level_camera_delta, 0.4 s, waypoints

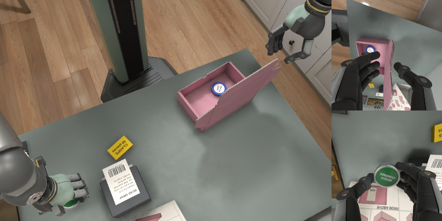R -270 720 67, 1 100 -1, 83 0 55, 52, tips 0 -35 145, 23 27 146, 0 35 146, -23 27 146. L 340 586 455, -15 98 -13, 59 -2 -81, 29, tips 0 24 145, 23 -23 146, 0 -22 146, -23 -23 147. Base. Camera 835, 0 91 42, 100 0 0

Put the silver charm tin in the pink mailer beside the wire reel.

R604490600497500497485t500514497i500497499m500487498r500495499 L500500500500500500501t500500500i500500500m500500500r500500500 B500500500
